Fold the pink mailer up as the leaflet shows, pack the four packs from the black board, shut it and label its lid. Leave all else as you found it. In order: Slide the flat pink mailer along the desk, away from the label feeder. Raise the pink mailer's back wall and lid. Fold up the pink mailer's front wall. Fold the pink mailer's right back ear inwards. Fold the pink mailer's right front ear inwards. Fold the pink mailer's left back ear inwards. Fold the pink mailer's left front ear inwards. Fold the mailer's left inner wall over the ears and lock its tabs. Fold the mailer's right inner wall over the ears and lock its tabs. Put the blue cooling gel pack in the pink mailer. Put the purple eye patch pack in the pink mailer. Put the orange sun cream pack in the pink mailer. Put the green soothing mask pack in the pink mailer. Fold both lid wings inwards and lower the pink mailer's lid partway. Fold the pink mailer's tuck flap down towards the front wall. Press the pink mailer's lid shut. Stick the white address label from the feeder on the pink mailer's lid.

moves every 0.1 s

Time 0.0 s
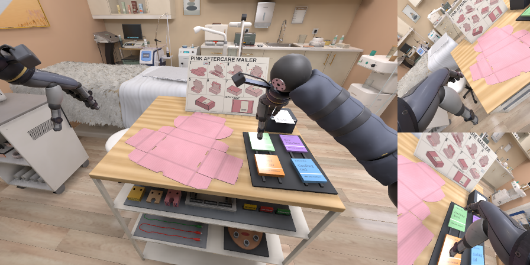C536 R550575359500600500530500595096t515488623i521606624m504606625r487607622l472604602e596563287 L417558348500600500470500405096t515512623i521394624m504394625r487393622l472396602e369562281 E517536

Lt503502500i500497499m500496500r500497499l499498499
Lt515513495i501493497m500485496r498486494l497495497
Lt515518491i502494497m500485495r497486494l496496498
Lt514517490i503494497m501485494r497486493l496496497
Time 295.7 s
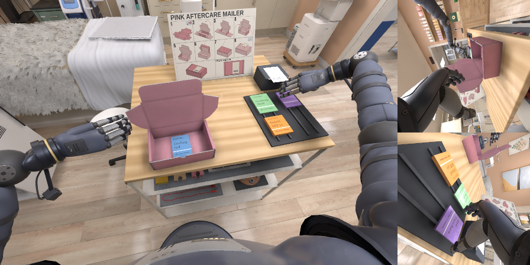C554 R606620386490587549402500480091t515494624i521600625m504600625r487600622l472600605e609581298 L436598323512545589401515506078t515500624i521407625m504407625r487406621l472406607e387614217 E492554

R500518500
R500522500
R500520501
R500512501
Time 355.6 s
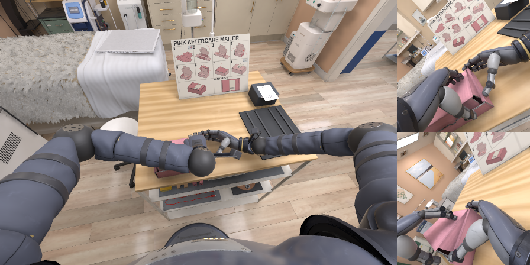C554 R508646337408514462463510593096t515481619i521613620m504612622r488612618l472611597e606584300 L501642325499599511513511401090t515504624i521400625m504399625r487401621l472401605e425586303 E492554

Rm499497500 L500503496496500500500
Rm500498500r500498501 L500504497496500500500m500502500
Rr499499501 L500506498496500499500i500501501m500504501
L500507498496500499500i500503501m500506501
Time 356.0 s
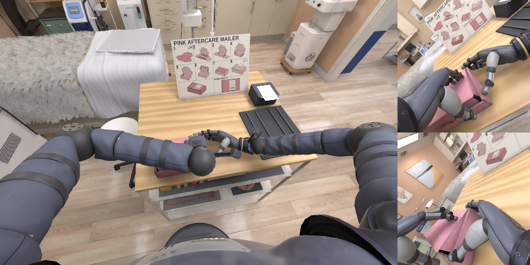C554 R508646337408514462463510592096t515481619i521613620m504612621r487613618l472611597e606584300 L501642325500600507513507401093t515505624i521398625m504396624r487401621l472402605e425586304 E492554

L500507498495500500500m500507502
Rm499499500r500499500 L500507499495500500500i500504501m500508502
L500507499496500499500m500508502
L500507499496500499500m500509501
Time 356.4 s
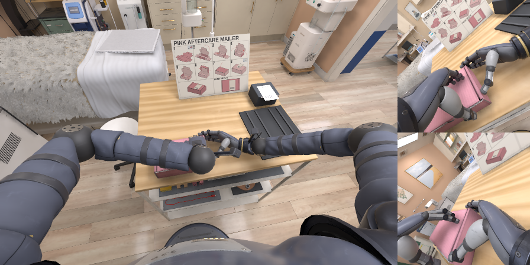C554 R508647337409514462463510592096t515481619i521613620m504612621r488613618l472611597e606584300 L501644324500600504513504401090t515505624i521402626m504398625r487401621l472402605e424586303 E492554

Rm499499501r499500500 L500508499496500499500m500509501
Rm499500501 L500508499496500500500m500509501
L500509498m500509501
L500510498i500499499m500510501
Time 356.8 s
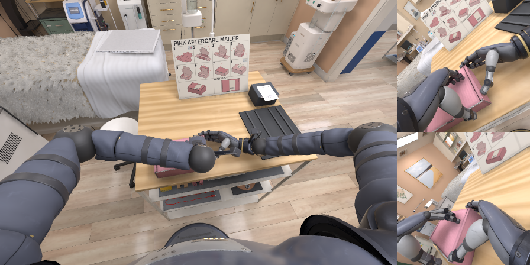C554 R508647337409514462463510592096t515481619i521613620m503613622r487614618l472611597e606584300 L501644325499600504513504401089t515505624i521402626m504399624r487401621l472402605e425587303 E492554

Rm500499500r501500500 Lm500510502
Lm500511502
Lm500511503
hold
Rm500499500 Lm501512503
Rr499499500
R503500503m501499500 L499505498m501513502
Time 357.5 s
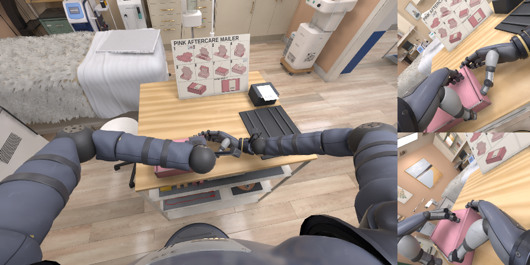C554 R508647337409514462463510592096t515481619i521613620m504613621r488614618l472611597e606584300 L502644325499600504513504401089t515505624i521401625m504400625r487401621l472402605e425587303 E492554

R508499506 L499498497
R516497508 L500491498m500514502
R522495508m500501500r500501500 L500485499497500499500m500508501
R525495507 L500482500m500495499e498489504
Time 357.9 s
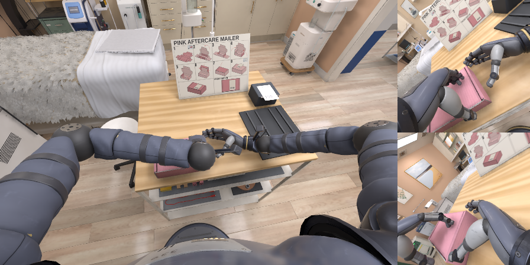C554 R514646339409514462463510592096t515481619i521613620m504613621r487613618l472611597e608582299 L501641324500600501513501401083t515505624i521401625m504413627r487401621l472402605e424585303 E492554

R525496506 L500482500m500490498e499488504
R519496505 L500486500
Lm500495499
hold
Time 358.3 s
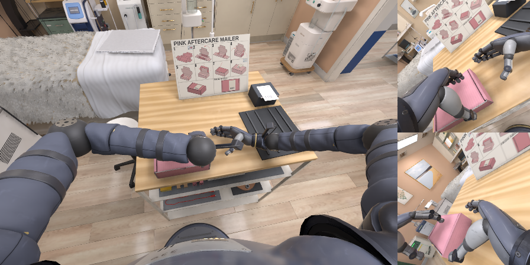C554 R522645341409514462463510592096t515481619i521613620m504614621r487614618l472611597e610579298 L501636324500600500513500401088t515505624i521401625m504403625r487401621l472402605e424583305 E492554

hold
hold
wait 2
Rt500501501i500499501m500499500
Rt500503502i500497502m500497501r500498501l500500501
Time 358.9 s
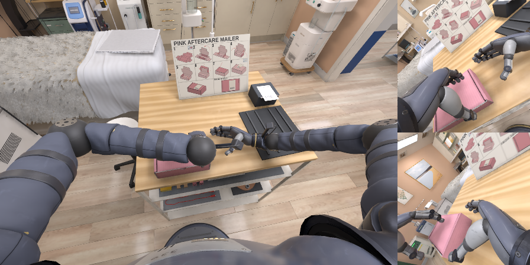C554 R521645341409514462463510592096t515481619i521612620m504613621r487614618l472611597e610579298 L501636324500600500513500401088t515505624i521401625m504402625r487401621l472402605e424583305 E492554

Rt500506504i500495504m500495503r500496502l500497502
Rt500506503i500494503m500494503r500494503l500495504
Rr500495503l500494504
Ri500498501m500498501l500497502
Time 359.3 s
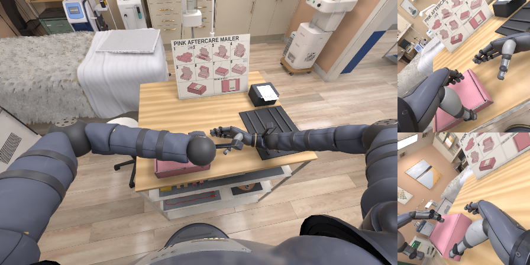C554 R521645341409514462463510592096t515487623i521606624m504607624r487608621l472606601e610579298 L501636324500600500513500401088t515505624i521401625m504402625r487401621l472402605e424583305 E492554

Rl500498501
hold
Rl500499501
R506496502504502497500t500514501i500487501m500490500r500491500l500494503 L494499501499504500500
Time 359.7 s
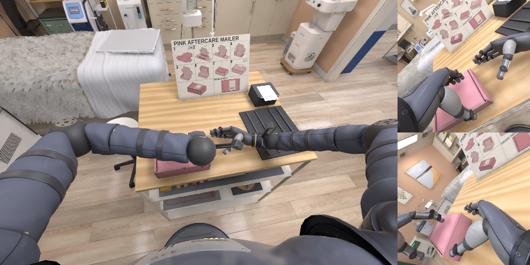C554 R521645341409514462463510592096t515488623i521606624m504607625r487607621l472604602e610579298 L501636324500600500513500401088t515505624i521401625m504402625r487401621l472402605e424583305 E492554

R515488507511507491500t500518501i500484501m500487500r500488500l501491505 L484498501499511500500
R522482510516510486500t500516501i500487500m500487500r500488500 L477497501498517500500
R524480510518511485500t500514500i500488500m500487500r500488500l500495502 L474497501498518500500
R524482510518511485500t500513500i500487500m500488500r500488500l500491503 L474496501498518500500
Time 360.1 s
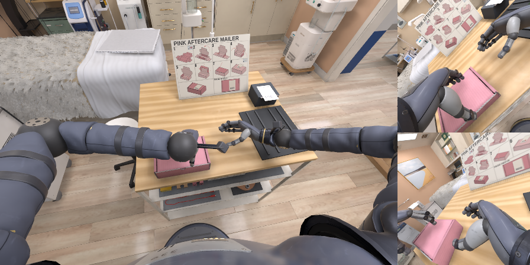C554 R530639345409536479476496597066t515508624i521587625m504590625r487592622l473595607e620573289 L493635325499600498492498400088t515505624i521401625m504402625r487401621l472402605e410578302 E492554

R525485511517511485500t500512500i500487500m500488500r500488500l500492502 L474497501497518500500e462480486
R528487514517511486500t500510500i500488500m500488500r500488500l500486501 L475497502497518500500e464481484
R530490516517511486500t500507500i500495500m499488500r500488500l500487500 L475497502497518500500e466483482
R533494517518511485500t500501500i500496500m499495500r500495500l500488500e511501476 L475497502498518500500e469484481
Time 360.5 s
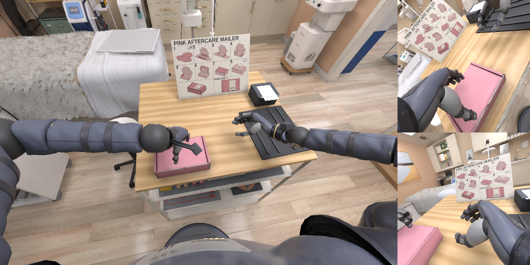C554 R542634352418558505489476596037t515521624i521572625m504574625r487576622l473579609e627570276 L482633325498600494465493407088t515505624i521401625m504402625r487401621l472402605e394570295 E492554

R536498519518511485500t500501500m500496500r500495500l500494500 L475497501498518500500
R539500522518511485500m500499500 L475497501497518500500
R540502523518511485500t500512498i500494499m500497500 L475497502497518500500
R540503524518511485500t500502500i500499500m500499500 L475497502497518500500
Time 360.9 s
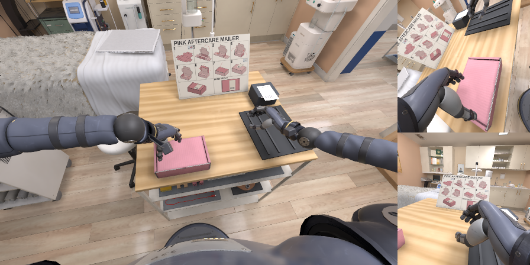C554 R557634360434568530496456590034t515522624i521570625m504571625r487571622l473573609e630571270 L473632326496600492444491418088t515505624i521401625m504402625r487401621l472402605e384563287 E492554

R540504524517511484500t501510498i500494499m500496499 L474497502498518500500
R540504523517512484500t500495501i500503500m500501500 L474497502498518500500
R539504523518512485500m500501501 L475497501497518501500e489486488
R539505524518511485500t499494501i500504501m500502501 L475497502497519501500e491487490
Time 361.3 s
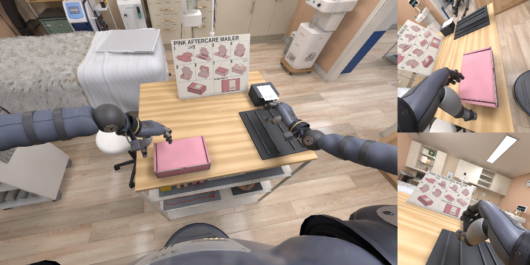C554 R578636372461569560497433575029t516525624i521569625m504570625r487571622l473573609e629574269 L460631327492599489422487438088t515505624i521401625m504402625r487401621l472402605e377557281 E492554

R539505525518511485500 L475497502498519500500
R536507526515510487500 L476497502498518500500
R529509529512508490500 L475497501497518500500
R520510531508505493500 L475497501497519500500
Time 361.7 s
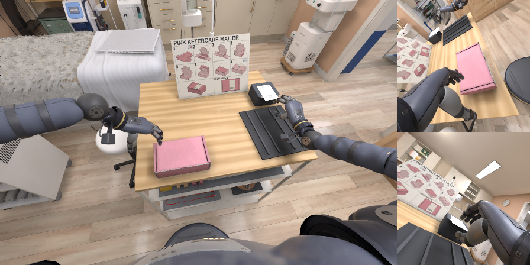C554 R592637382481561577493421560032t515523624i521570626m504571626r487571622l473573609e625582273 L451629327490599489410486459088t515505624i521401625m504402625r487401621l472402605e374556277 E492554

R512512530504503496500e481516522 L475498501498519501500
R506510523e485510518 L481498501498514500500
R502504511 L491499501499507500500
hold
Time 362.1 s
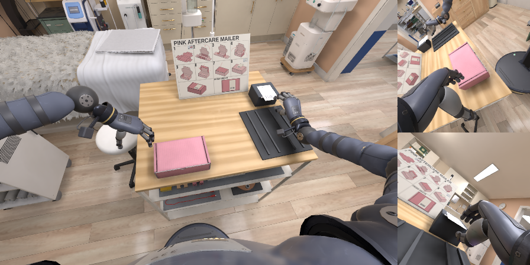C554 R598642393487557581491418556032t515523624i521570626m504571626r487571622l473573609e620587280 L442628328487598488403485481088t515505624i521401625m504402625r487401621l472402605e373557275 E492554

L501499499
hold
hold
hold
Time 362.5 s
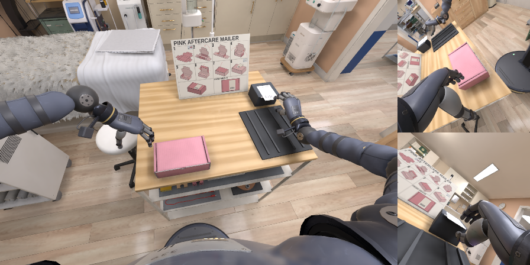C554 R598642394487557581491418556032t515523624i521570626m504571626r487571622l473573609e619587280 L442628328487598489403485481088t515505624i521401625m504402625r487401621l472402605e373557276 E492554

R499501500
L500500500
R500500500
hold
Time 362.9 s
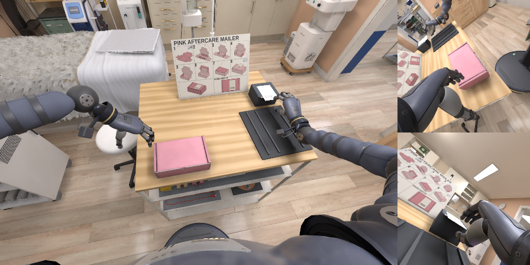C554 R598642394487557581491418556032t515523624i521570626m504571626r487571622l473573609e619587280 L442628328487598489403485481088t515505624i521401625m504402625r487401621l472402605e373557276 E492554

hold
R498501507
R497502514
R497502517
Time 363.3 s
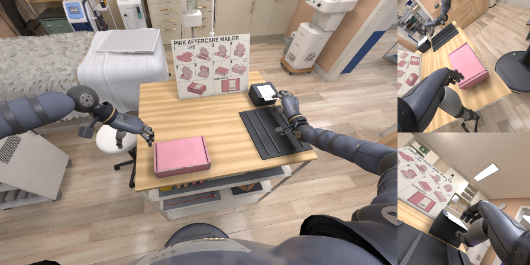C554 R597643398487557581491418556032t515523624i521570626m504571626r487571622l473573609e617588282 L442628328487598489403485481088t515505624i521401625m504402625r487401621l472402605e373557276 E492554

R497502517
R497502517
R497502516
R498501510
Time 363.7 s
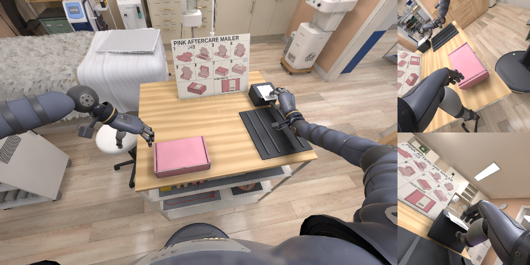C554 R596643404487557581491418556032t515523624i521570626m504571626r487571622l473573609e612591288 L442628328487598489403485481088t515505624i521401625m504402625r487401621l472402605e373557275 E492554

hold
hold
hold
hold
hold
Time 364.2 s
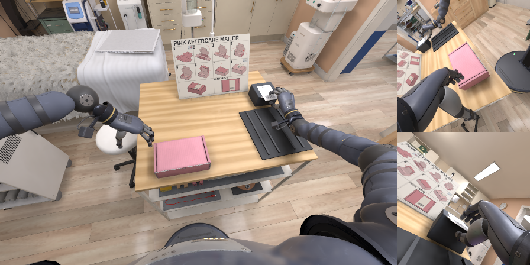C554 R596643405487557581491418556032t515523624i521570626m504571626r487571622l473573609e611591289 L442628328487598489403485481088t515505624i521401625m504402625r487401621l472402605e373557276 E492554

R501500499
hold
hold
hold
Rt500505500i500494500m500494500r500495500l500495500
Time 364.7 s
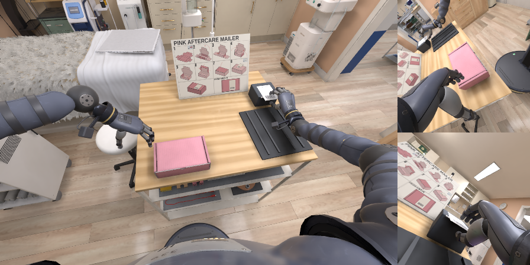C554 R596643404487557581491418556032t515523624i521570626m504571626r487571622l473573609e612591288 L442628328487598489403485481088t515505624i521401625m504402625r487401621l472402605e373557275 E492554

hold
Ri500494500m500494500r500495500l500495500
Rt500504500i500494500m500494500r500495500l500495500
Ri500494500m500494500r500495500l500495500
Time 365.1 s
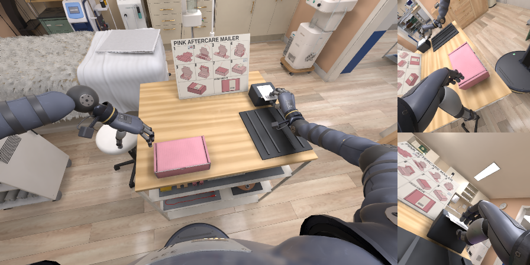C554 R596644404487557581491418556019t515529624i521563626m504563626r487565622l473567609e612591288 L442628328487598489403485481088t515505624i521401625m504402625r487401621l472402605e373557275 E492554

Rt500504500i500494499m500494499r500495500l500495500
Rt500504500i500494499m500494499r500495500l500495500
Rt500504500i500495500m500495500r500495500l500495500
Rt500504500m500496500r500495500l500495500
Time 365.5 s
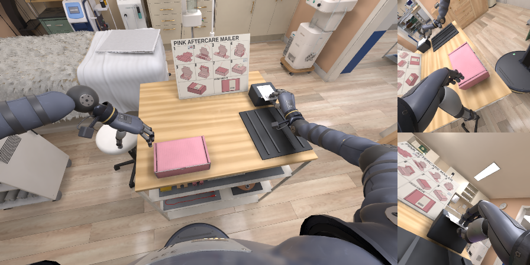C554 R596643404487557581491418556007t515534624i521555625m504555625r487558622l473560609e612591288 L442628328487598489403485481088t515505624i521401625m504402625r487401621l472402605e373557275 E492554

Rt500504500i500496500m500495500r500495500l500495500
R500500500t500504500i500496500m500501500r500494500l500495500
Rt500503499i500498499m500499499r500493500l500493500
Rt501509497i500495498m501497498l500495500
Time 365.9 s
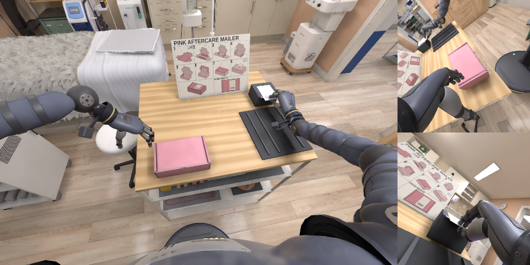C554 R596643405487557581491418556003t515536625i521553626m504555625r487551622l472553609e612591289 L442628328487598489403485481088t515505624i521401625m504402625r487401621l472402605e373557276 E492554

Rt501515494i499492496m501495498r501497499
Rt502516494i499492496r501496498
Ri499491496m500495498r501495498l500499500
hold
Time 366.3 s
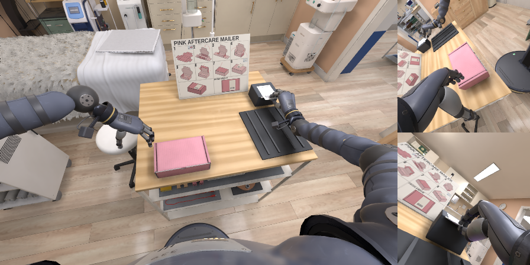C554 R596643405487556582491417556000t515539623i520552625m504553625r487550622l473550609e612591289 L442628328487598489403485481088t515505624i521401625m504402625r487401621l472402605e373557276 E492554

Rt501513495i500492497m500495498
hold
R500498499
R500490498
R501479495
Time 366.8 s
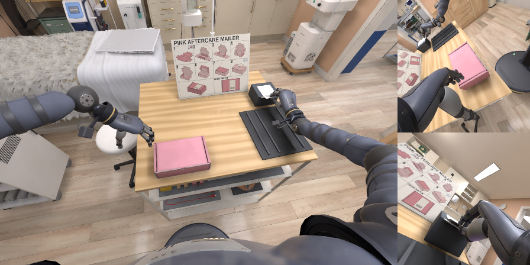C554 R596640404487557581491418556000t515540623i521552625m504552625r487548622l473550609e613590287 L442628328487598488403485481088t515505624i521401625m504402625r487401621l472402605e373557275 E492554

R502468490r501496498
R502461486t501511496r500499499
R500458485i499492497m500496498e522474482
R491461481e521474480
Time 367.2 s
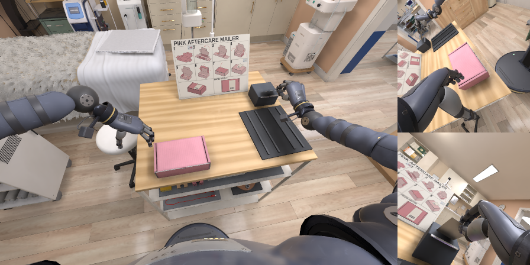C554 R596624399487557581491418556000t515541623i521551625m504552625r488546620l473550609e622581280 L442628328487598489403485481088t515505624i521401625m504402625r487401621l472402605e373557276 E492554

R478468475e518478480 L500501501
R465480468
R456491465
R451499463
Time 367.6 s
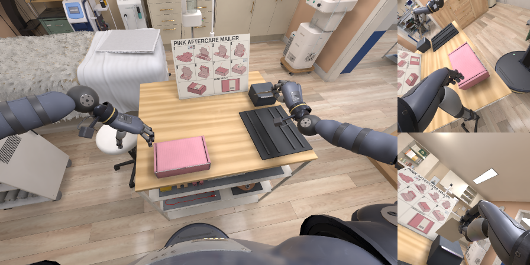C554 R580616385487557581491418556000t515541623i521551625m504552625r488546620l473550609e628574273 L442628328487598489403485481088t515505624i521401625m504402625r487401621l472402605e373557276 E492554

R451502464
R451502465
R450502464500499500500
R450502464
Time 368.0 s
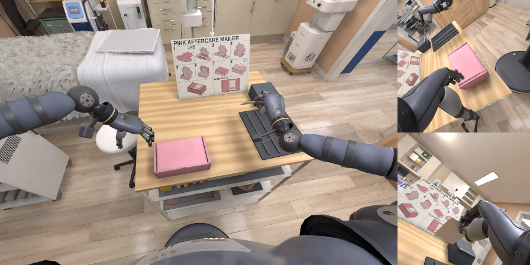C554 R559617369487557581491418556000t515541623i521551625m504552625r488546620l473550609e627578272 L442629328487598489403485481088t515505624i521401625m504402625r487401621l472402605e373557275 E492554

R450501464e489518509
R450501464
R450501464
R450503464
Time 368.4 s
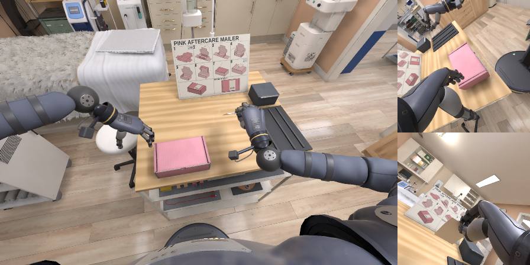C554 R537618354487557581491418556000t515541623i521551625m504552625r488546620l473550609e621588276 L442629328487598489403485481088t515505624i521401625m504402625r487401621l472402605e373557276 E492554

R450502464
R450501464
R451501464e463538509
R451502465t502510497m500495498e458537508
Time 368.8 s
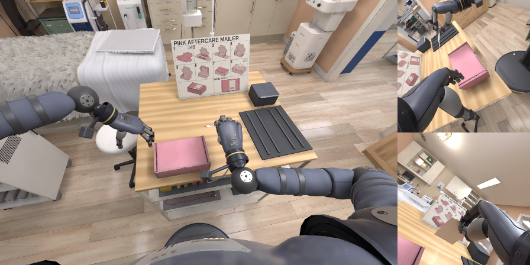C554 R515618339487557581491418556000t515541623i521551625m504552625r488546620l473550609e607604280 L442629328487598489403485481088t515505624i521401625m504402625r487401621l472402605e373557276 E492554

R452502468
R454504473
R458505480t502511496i499491496m501495497l500499500
R461506486
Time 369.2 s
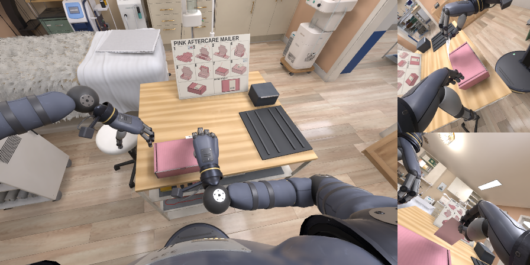C554 R496620329487557581491418556000t515540623i520551625m504551624r488546620l473549609e588618281 L442629328487598489403485481088t515505624i521401625m504402625r487401621l472402605e373557276 E492554

R464506491e463515502
R474505495
R488502498
hold
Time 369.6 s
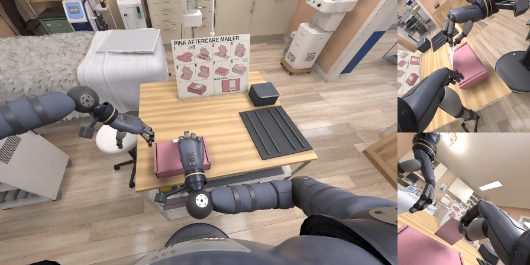C554 R487622327487557581490418556000t515540623i520551625m504551624r488546620l473549609e577623281 L442629328487598489403485481088t515505624i521401625m504402625r487401621l472402605e374557275 E492554

hold
R501500500
hold
R500504500 L503501501
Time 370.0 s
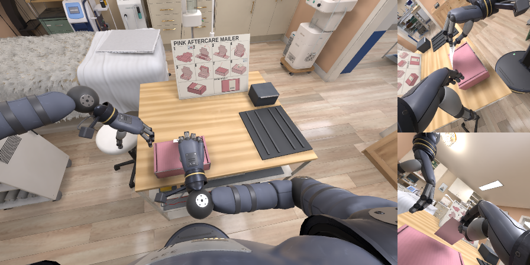C554 R487622327487557581490418556000t515540623i520551625m504551624r488546620l473549609e577623281 L442629328487598489403485481088t515505624i521401625m504402625r487401621l472402605e373557276 E492554

R500511501 L510503502
R501516498 L515505502
R503517491 L516505502
R503517486 L516505502
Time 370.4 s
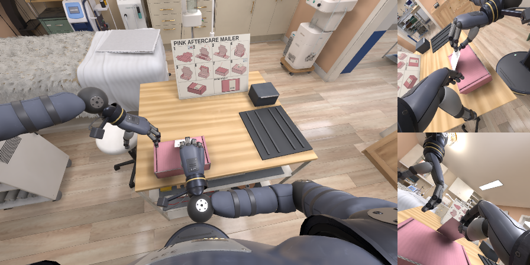C554 R488629325487557581490418556000t515540623i520551625m504551624r488546620l473549609e577624279 L448631329487598488403485482088t515505624i521401625m504402625r487401621l472402605e376558279 E492554

R503517485 L516505502e509499512
R502518487 L515505503
R502519490 L515505503
R502519493e500501496 L516506503
